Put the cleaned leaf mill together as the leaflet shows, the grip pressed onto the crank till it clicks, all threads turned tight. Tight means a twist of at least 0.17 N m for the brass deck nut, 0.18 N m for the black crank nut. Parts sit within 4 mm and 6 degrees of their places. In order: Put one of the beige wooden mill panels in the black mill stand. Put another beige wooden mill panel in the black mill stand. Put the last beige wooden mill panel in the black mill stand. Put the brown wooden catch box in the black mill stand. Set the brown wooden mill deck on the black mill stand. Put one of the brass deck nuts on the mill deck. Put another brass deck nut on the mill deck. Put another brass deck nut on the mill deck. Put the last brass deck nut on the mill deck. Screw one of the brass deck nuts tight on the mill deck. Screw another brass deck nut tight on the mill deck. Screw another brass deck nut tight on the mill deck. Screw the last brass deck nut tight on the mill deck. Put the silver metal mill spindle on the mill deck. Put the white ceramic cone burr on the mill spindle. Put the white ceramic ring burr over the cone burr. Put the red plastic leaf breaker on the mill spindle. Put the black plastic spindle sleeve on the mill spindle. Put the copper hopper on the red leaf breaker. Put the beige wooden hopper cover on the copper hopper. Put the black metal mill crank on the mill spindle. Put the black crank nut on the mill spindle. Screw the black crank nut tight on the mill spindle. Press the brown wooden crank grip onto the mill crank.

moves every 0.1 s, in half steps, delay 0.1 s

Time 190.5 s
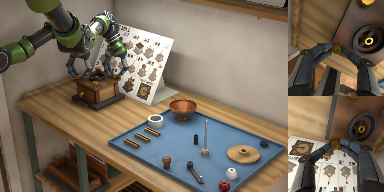C526 R463690698485599502403485518023t500479645i512518646m488519646e435625616 L424690698484599502597516482022t500522645i512483646m488482645e353648641

R502498500502366498500t500503501i500497501 L502498500502366496500t500500501m500502501
R502498500502408498500t500501499i500500499m500500499 L504498500502408496500t500499499i500500499m500500499
R502498498502478498500t500505498i500497498m500497498 L502498498502476498500t500494497i500503498m500503498
R502498496502552498500t500509496i500495497m500493497 L502498496502552500500t500489495i500507497m500506497
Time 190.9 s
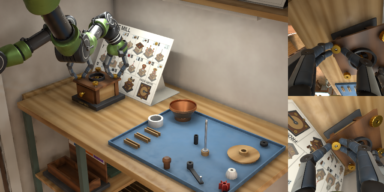C526 R463690698487599494408486463018t500481645i512516646m488517646e435629611 L424690698487599494592515537019t500520645i512484646m488484645e351648638

R499498492500612500500t500504498i500498499m500496498 L499498494500612500500t500494498i500505499m500503499
R499498492500646500500t500502499m500496499 L499498494500646500500t500494499i500505499m500503500
R499498492500658498500t500504499i500499500m500496499 L497500494500658498500t500494499i500504499m500502500
R499498492498660498500t500505499i500498500 L497500492498662498500t500492498i500504499m500503499
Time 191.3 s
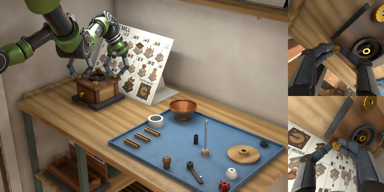C526 R463690698485599504405485527015t500482644i512514645m488515645e436624616 L424690698485599504595516474013t500518644i512487645m488487645e354648641

R499498492498632496500t500507498i500497499m500495499 L497500492498636498500t500491497i500505499m500504499
R499498494498588498500t500507498i500496499m500494499 L497500494496590498500
R499498494498544498500t500505498 Lt500491497i500506498m500506499
Lt500494498i500505498m500504499
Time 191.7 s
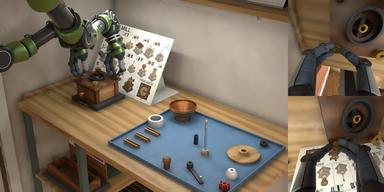C526 R463690698491599511435486574014t500484644i512513645m488515646e437619621 L424690697491599511566514426012t500516644i512488645m488487645e357647644

Rt500504499 Lt500498500i500501500m500501500
R502500496t500505499m500494498
Rt500500501i500501500m500497499
R502500496500502500500t500499500i500501500m500498499 L500502498500502500500t500499500i500501500m500501500
R500500496500504500500t500500499i500499500m500499500 L498502498500504500500m500501500
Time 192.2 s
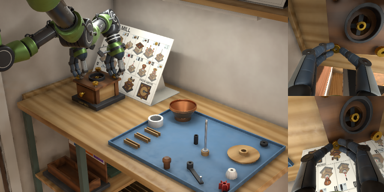C526 R463690698491599511436486576014t500484645i512513645m488516646e437618621 L424690697491599511564514424013t500517644i512487645m488487645e357647645

R500500498500478500500t500499499i500501500m500501500 L498502498500478500500t500501500i500499500m500499500
R502500500500430500500t500498500i500502500m500502500 L500502500500430502500t500503500i500497500m500497500
R502500502500384500500t500496500i500504500m500504500 L500502500500382502500t500504500i500495500m500495500
R502500502500354500500 L500502500500354500500
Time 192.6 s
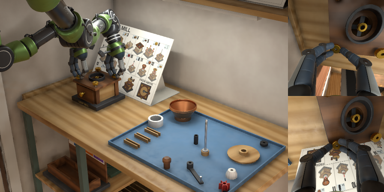C526 R463690698488599508419485557019t500481644i512516645m488518646e437621619 L424690698487599508581515444019t500521645i512485645m488485645e356647643

R502498500500342498500t500501502i500504502m500500501 L500498500502342498500t500496499i500502500m500502500
R500496500502340498500t500501502i500504502m500500501 L502498500502342498500t500490498i500507499m500507499
R502496500502364498500t500502501 L502496500504366498500t500486496i500510498m500510498
R502496500502408498500i500499500m500498499 L502498500504408498500t500488496
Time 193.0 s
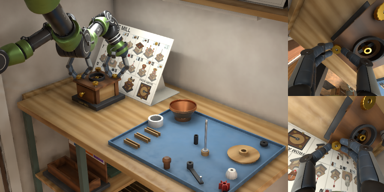C526 R463690698485599497402485487022t500480646i512520646m488519647e435628612 L424690698485599497598515513015t500519645i512486645m488487645e352648639

R502498498502478498500t500506498i500495499m500494498 L502498500502476498500t500489496i500508497
R500498496502552498500t500511495i500491497m500490496 L500498498500552498500i500509497m500506498
R499500494502612500500t500509496m500492497 L500498496500612500500
R499498494500646500500t500509497i500494499m500492498 L499500494500646500500
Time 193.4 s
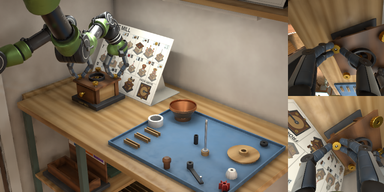C526 R463690698486599496404486477015t500483644i512514645m488516646e435628612 L424690698486599496596515523013t500517644i512487646m488488645e352648639

R497498494500658498500t500510497i500496499m500491498 L499500494500658498500
R497498494498660498500i500496499m500490497 L497500494498662498500
R499498494498636496500t500505498i500498499m500495498 L497500494498636496500t500495498i500504499m500503499
R499498494498594496500t500500499i500501500m500500499 L499500494498592498500t500501500i500501500m500500501
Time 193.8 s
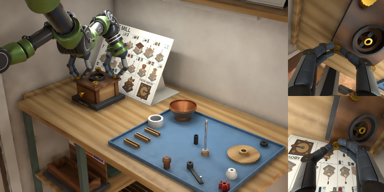C526 R463690698487599509417484554014t500483644i512513645m488516646e437621619 L424690697487599509582516445012t500518644i512488645m488488645e356647643

R502498496498526498500t500498500i500502500m500502500 L500500496498524498500t500501500i500499500m500498500
R502500498498450500500t500497500i500503500m500504500 L502500498498448500500t500502500i500497500m500497500
R502500500498390500500t500496500i500504500m500505500 L502500500498390500500t500503500i500496500m500496500
R502498500500356500500m500504500 L502500500500354500500t500504500i500496500m500496500
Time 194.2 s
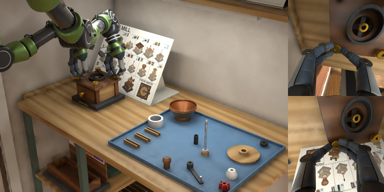C526 R463690698489599509424485563019t500481644i512515645m488518646e436621619 L424690698488599509576515437018t500520645i512485646m488486645e355647643

R502496500500342498500t500498501i500504502m500498501 L502498500502342498500t500497500i500503500m500501501
R502496498502340498500t500497501i500504502m500498501 L502496502502340498500t500490498i500507499m500506499
R502498498502366498500m500497501 L502496502504366496500t500486496i500510497m500510497
R502498498502408498500t500500501i500500501m500501500 L502498502504410498500m500508497
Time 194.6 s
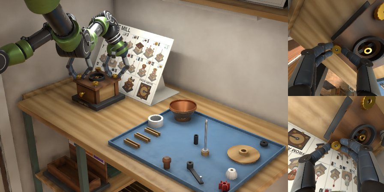C526 R463690698485599497402485487025t500477645i512520646m488519646e435628612 L424690698485599497598516513016t500519645i512487646m488487645e352648639

R502498498502478498500t500506499i500496499m500497499 L502498498502478498500t500489496i500508497m500507498
R502498496500552498500t500503500i500497500m500497500 L500498496500552498500
R499500494500612500500t500505500i500496500 L499498494500610500500
R499498494500646500500t500502500i500498500m500499500 L499500494500644500500
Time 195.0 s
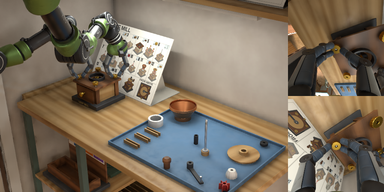C526 R463690698486599496404485477020t500480645i512518646m488517646e435628612 L424690698486599496596515523013t500518644i512488645m488488645e352648639

R499498494500658498500t500507497i500495498m500495498 L499500494500658498500
R499498492498660496500t500511495i500492496m500491496 L499498494498662498500
R499496492498632496500i500493497 L499498494498636496500
R499496494498588496500t500511496i500493498m500491497 L499498494498590496500
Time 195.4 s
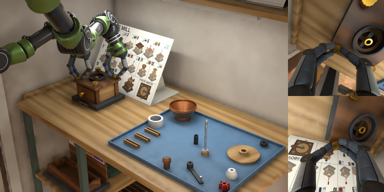C526 R463690698487599508418485555015t500483644i512514645m488515646e437621620 L424690698487599509582516446013t500518644i512488645m488488645e356647643

R501496494498544498500t500510497i500494499
hold
Rt500507498i500496499m500492498
Rt500505498i500497499m500494498
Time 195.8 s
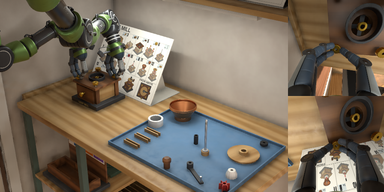C526 R463690698491599510436486576013t500484644i512513645m488515646e437618622 L424690697491599511564514425012t500517644i512488645m488488645e357647645

Rt500503499i500498499m500495499 Lt500494498i500505499m500505498
R500500498500502500500t500501500i500499500m500498500 L500502498500502502500t500497499i500503499m500502499
R500500498500504500500t500499500i500499500m500500499 L500502498500504502500t500501500i500501500m500501500
R500500498500478500500t500498500i500501500m500501500 L500502498500478502500t500502500i500499500m500498500
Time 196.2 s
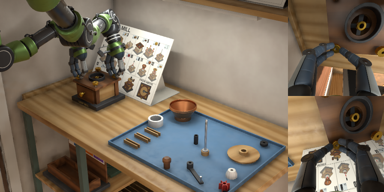C526 R463690698491599510437486577014t500484644i512514646m488515646e437618622 L424690697491599511563514424012t500517644i512488645m488488645e357647645

R502502500500430500500t500497500i500503500m500503500 L500502500500430500500t500503500i500497500m500497500
R502500500500384500500t500496500i500505500m500504500 L502502500500384500500t500504500i500496500m500496500
R502500500500354500500i500505500m500505500 L500500500500354500500i500495500m500496500
R502498500502342500500t500500501i500500501m500500501 L502498500502342498500t500498500i500502500m500502500
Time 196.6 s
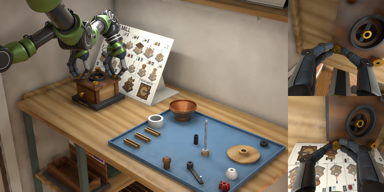C526 R463690698486599505409485539022t500480644i512518646m488519646e436623618 L424690698485599505591515461021t500522644i512484645m488484645e354648642

R500496500502340498500t500506499i500495499m500495499 L502498500502340498500t500492499i500507499m500506499
R502496500502364498500t500501501i500499501m500498501 L502498500504366496500t500488497i500510498m500510498
R502498500502408498500m500499500 L502498500504408496500
R502498498502476498500t500504498i500498499m500498499 L502498500502478498500t500490496i500508497
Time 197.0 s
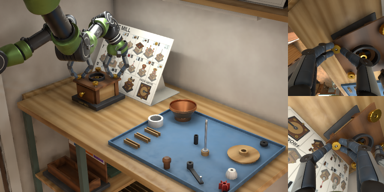C526 R463690698486599494407485467019t500481645i512516646m488518646e435629611 L424690698486599495593515533014t500518644i512487646m488488645e351648638

R500500496502552498500t500510496i500494497m500493497 L502498498500552500500i500509497
R499500494500612500500t500511495i500492497m500492497 L502498496500612500500t500490497m500507498
R499498494500646500500t500508498i500495499 L499500494500644500500
R499498492500658498500t500508498 L499500494500658498500
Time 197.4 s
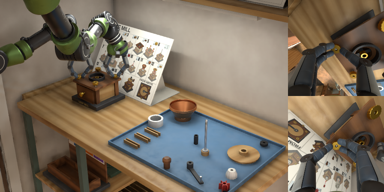C526 R463690698485599501401485505012t500484643i512512644m488514645e435626614 L424690698484599501599516495013t500518644i512488645m488488645e353648640

R497500492498662498500t500506499i500498500m500496500 L499500494498660496500
R497500492498636496500t500503499i500499500m500498500 L499500494498636496500t500495499i500504499m500503499
R499500494498594498500t500500499i500500499m500500499 L499500494496594498500t500501500i500501500m500501500
R500500496498524498500t500498499i500501499m500502499 L500500496498524498500t500502500i500499500m500499500
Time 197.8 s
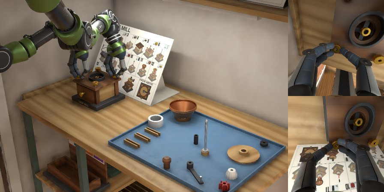C526 R463690698490599511431485571013t500484644i512512645m488514645e437619621 L424690697490599511569515429014t500518645i512487646m488488646e356647644

R502500498498450500500t500497500i500503500m500503500 L502500498498448500500t500503500i500497500m500497500
R502500500498390500500t500497500i500504500m500504500 L502500500500388500500t500504500i500496500m500496500
R502498500500356500500 L502500500500354500500i500496500m500496500
R502498498500344498500t500496502i500505502m500499502 L502498500502342500500t500497500i500502500m500503500
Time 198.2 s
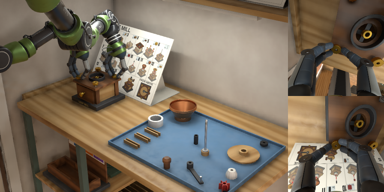C526 R463690698486599505409485539020t500480644i512516644m488518645e436623618 L424690698486599505591515461022t500523645i512483646m488484646e354648642

R502496498502342498500i500505502m500499502 L502496500502340498500t500491498i500507499m500507499
R502498498502366498500t500497501i500504502 L502496502502366496500t500487496i500510497m500510497
R502498500502408498500t500502500i500500501m500501500 L502498502504410496500t500501500i500499500m500499500
R502498498502476498500t500507498i500495499m500497499 L502498500502478498500t500497499i500501499m500501499
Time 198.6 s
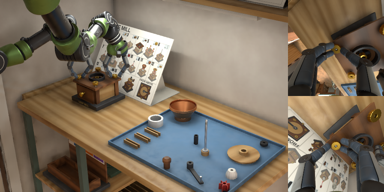C526 R463690698486599495407485467025t500477645i512520646m488517646e435629611 L424690698486599495593515533015t500519644i512487645m488487646e351648638

R502498496500552498500t500504500i500495500m500498500 L502498496502552500500t500492497i500505498m500506498
R499500494500612500500t500504500 L501500494500610500500t500490497i500507498m500508497
R499500494500646500500t500501500i500499500m500499500 L499500494500644500500i500507498m500508497
R499498494500658498500t500506498i500497499m500494498 L499500494498658498500t500491497m500507498
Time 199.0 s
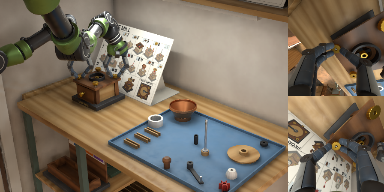C526 R463690698485599501401485506018t500481645i512516646m488517647e435626614 L424690698484599501599516495012t500518644i512488645m488489645e353648640

R499498492498660498500t500510496i500494497m500491496 L497500494498660498500
R499496492498632496500t500510496 L499500494498634496500
R501496494498586496500t500511496i500493498m500490497 L499500494498588496500
R501496494498544498500 L500500496498546498500t500493498i500504499m500505498
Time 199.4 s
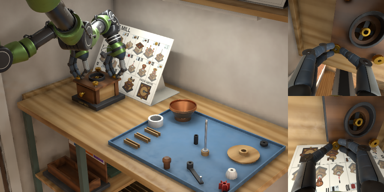C526 R463690698490599510431486571014t500483644i512513645m488515646e437619621 L424690697490599511570515430012t500517644i512488645m488489645e356647644

Lt500498500i500501501m500502500
hold
Rt500505498i500497499m500495498
Rt500499501i500501500m500497499 Lt500499499i500501499m500502499
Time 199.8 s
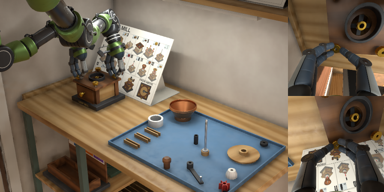C526 R463690698491599511437486576010t500486643i512513645m488514646e437618622 L424690697491599511563514424013t500518644i512487646m488488646e357647645

R500502498500500500500t500499501i500500499m500498500 Lt500499500i500501500m500501500
R500502498500504500500t500501500i500499500m500499500 L500502498500504500500t500499500i500501500m500501500
R500502498500478500500t500499499i500501500m500501500 L500502498500478500500t500501500i500498500m500498500
R500504500500430500500t500498500i500503501m500503500 L502502500500430502500t500503500i500497500m500497500
R502504500500382500500t500496500i500504500m500504500 L502502500500382502500t500504500i500495500m500496500
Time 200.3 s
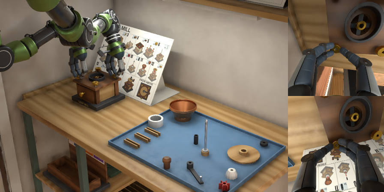C526 R463690698491599510434486574013t500484643i512514645m488515646e437619621 L424690697491599511567514427015t500518644i512486646m488487646e356647644

R500502500500352500500t500494501i500507501m500507500 L502500500500352500500t500506500i500492500m500491500
R502498500500340500500t500501501i500498500m500497500 L500498500502342498500t500497500i500502500m500502500
R500496500502340498500t500505499i500495499m500493498 L500498500502340498500t500491498i500508498m500508498
R502496500502364498500t500507499i500493499m500492499 L502498500502366496500t500486496i500513497m500513497
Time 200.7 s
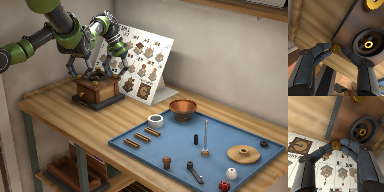C526 R463690698485599500402485508020t500480645i512517646m488518646e435626614 L424690698484599501598516492021t500521644i512483646m488483646e352648640

R502498500504408498500t500506498i500495499m500494499 L502498500502410496500t500502501i500498501m500498501
R502500498502476498500t500507498i500496499m500495499 L502498500502478498500t500498499i500499500m500499500
R502500496502552498500t500508497i500496499m500493498 L500500496502552500500t500493498i500504499m500503499
R499500494500612500500t500507498 L499500494502610500500i500506498m500506498
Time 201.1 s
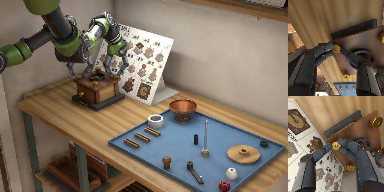C526 R463690698487599495407486465014t500483644i512512645m488515646e435628611 L424690698487599495593515534016t500519644i512485646m488486646e351648639

R499500492500646500500t500507498 L499500494500644500500t500495499i500504499m500503499
R499500492500658498500 L499500494500658498500t500493498i500505499m500504499
R499500492498660496500t500505499i500499500m500495499 L499498494498662498500t500491497i500505498m500505498
R499500492498636496500t500503499m500498499 L499498494498638498500t500496498i500503499m500502499
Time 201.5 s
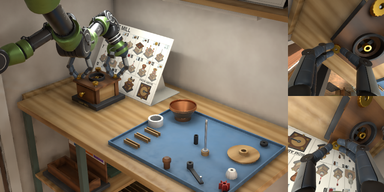C526 R463690698486599506408485536012t500483644i512511645m488514646e436622618 L424690697486599506592516464013t500518644i512487645m488488645e355648642

R499500494498592498500t500500499i500499500m500499500 L499498494496594498500t500501500i500500499m500500499
R502500496498524498500t500498500i500501500m500502500 L500500496498524498500t500502500i500498500m500498500
R502500498498448500500t500497500i500503500m500503500 L502500498498448500500t500503500i500497500m500497500
R504500498498390500500t500496500i500504500m500504500 L502500500500388500500t500504500i500496500m500495500
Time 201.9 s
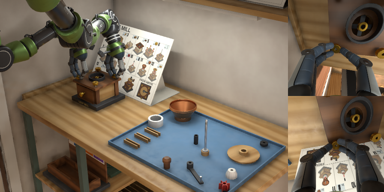C526 R463690698490599510432486572015t500482644i512512645m488515646e437619621 L424690697490599510568514428016t500519644i512486645m488487645e356647644

R502500500500356500500t500496500i500504500m500504500 L502500500500354500500m500496500
R502498500500342500500t500502501i500503501m500501500 L502498500502342498500t500498502i500501502m500500502
R502498500502340498500t500502501i500503501m500501500 L502496502502342498500t500498502i500501502m500501502
R502496500502364498500t500503501m500501501 L502496502502366496500t500497501i500502501
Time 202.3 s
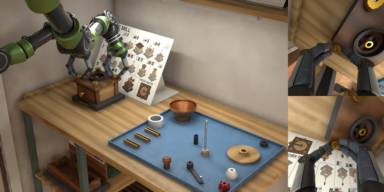C526 R463690698484599500402485508021t500479645i512517646m488519646e435626614 L424691697484599501598516492021t500521645i512483646m488483646e352648640

R502498500502408498500t500499500 L504496502502410498500t500498499i500501499m500500499
R502498498502478498500t500504498i500497499m500497499 L502498498502478498500t500494497i500504498m500503498
R502498496502554498500t500509496i500493498m500493497 L502500496502552500500t500490495i500507497m500506497
R499500494502612498500t500512495i500490497m500490496 L499500494502610500500t500491496m500506498
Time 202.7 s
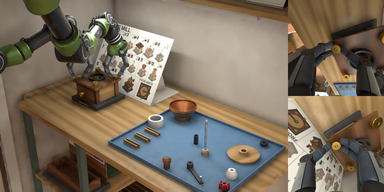C526 R463690698487599494407485465019t500481644i512517646m488518646e435629611 L424690698486599495593515534017t500519645i512484646m488485645e351648639

R499498494500644498500t500508497i500494498m500494498 L499500494500644500500i500508498m500506499
R497498492500658498500t500508498m500494499 L497500494498658498500t500492498i500508498m500505499
R497500492498660498500t500505499i500499500m500497500 L497500494498662498500t500494499i500504499m500502500
R497500492498634498500m500498500 L497500494498636496500t500498500i500501500m500499501
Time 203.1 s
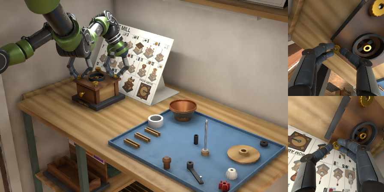C526 R463690698486599506408485536012t500485643i512512644m488514645e436622618 L424690697485599506592516464012t500517644i512488645m488489645e355648642

R499500494498588498500 L499500494498590498500t500499500i500499500m500498501
R500500496498546498500t500503499i500499500m500499500 L500500496496546498500
Rt500501501i500501501m500500501
Lt500498500i500503500m500501500
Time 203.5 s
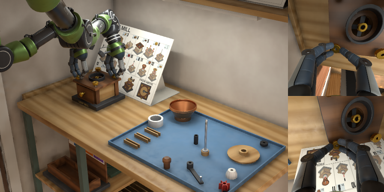C526 R463690698491599511435486575012t500485644i512513645m488515645e437619621 L424690697491599511565514425014t500517644i512486645m488487645e357647645

hold
Rt500503499i500498500m500498499
R500502496500502500500t500502500i500499500m500499500 L500502498500502500500t500499500i500501500
R500502496500504500500t500499500i500500499m500500499 L500502498500504500500t500500499i500500499m500499500
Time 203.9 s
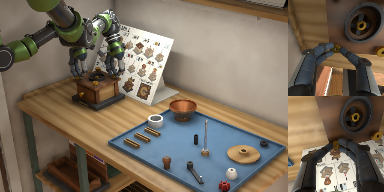C526 R463690698491599511436486576013t500484645i512513645m488515646e437618622 L424690697491599510564514424014t500517645i512486646m488487645e357647645

R500502498500480500500t500498500i500502500m500502500 L500502500500478500500t500502500i500498500m500498500
R502502500500430502500t500497500i500503500m500503500 L500502500500430502500t500503500i500497500m500497500
R502500500500384502500t500496500i500505501m500504501 L500502502502384502500t500504500i500495500m500495500
R502500500500354500500t500495500i500507501m500505501 L502500500502354500500t500504500
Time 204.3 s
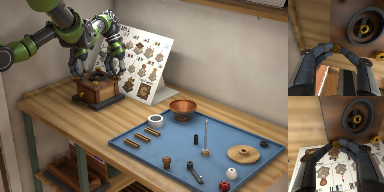C526 R463690698488599508419485556019t500481645i512516645m488518646e437621619 L424690698487599508581515444020t500521645i512483646m488484645e356647643

R500496500500342498500t500501500i500501501m500500501 L502498500502342498500t500499500i500501500m500500501
R500496500502340498500t500507499i500496500m500495499 L502496500502342498500t500493498i500506499m500505499
R502496500502364496500t500512496i500491498m500491497 L502496502502366496500t500488497i500510498m500509498
R504498498502408498500t500499500i500500501m500499500 L502496500502410498500t500488496i500509497m500509497
